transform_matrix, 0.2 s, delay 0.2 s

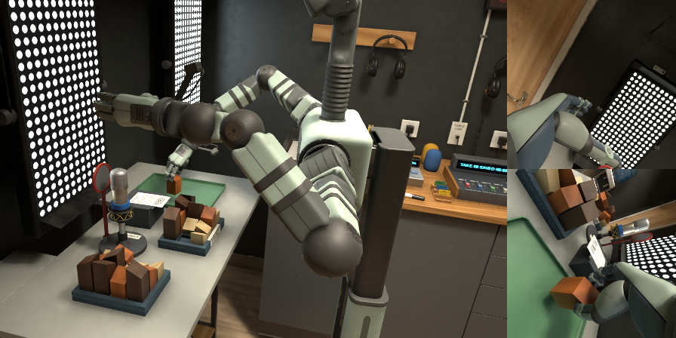R 547 -263 99, 36 -8 -93, 29 96 3, 33, tips 13 16 104, 20 62 105, 5 62 105, -9 34 50. L 472 309 515, 45 -89 -9, -90 -44 -4, 81, tips 13 10 103, 18 -89 104, 3 -89 105, -11 -90 102. Base. Camera 174 1060 710, 6 -92 -38, -99 -10 7
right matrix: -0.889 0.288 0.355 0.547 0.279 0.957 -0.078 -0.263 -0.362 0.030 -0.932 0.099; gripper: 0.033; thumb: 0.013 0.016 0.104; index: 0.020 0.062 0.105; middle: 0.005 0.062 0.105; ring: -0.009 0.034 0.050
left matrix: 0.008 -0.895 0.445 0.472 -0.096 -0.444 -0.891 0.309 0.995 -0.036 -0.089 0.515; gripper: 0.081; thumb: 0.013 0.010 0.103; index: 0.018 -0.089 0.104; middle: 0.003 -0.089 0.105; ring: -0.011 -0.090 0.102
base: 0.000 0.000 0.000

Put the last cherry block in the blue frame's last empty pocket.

right matrix: -0.903 0.229 0.364 0.517 0.255 0.967 0.024 -0.192 -0.347 0.115 -0.931 0.165; gripper: 0.018; thumb: 0.014 0.031 0.101; index: 0.019 0.054 0.103; middle: 0.005 0.055 0.103; ring: -0.009 0.034 0.049
left matrix: 0.007 -0.895 0.446 0.472 -0.096 -0.444 -0.891 0.309 0.995 -0.037 -0.089 0.515
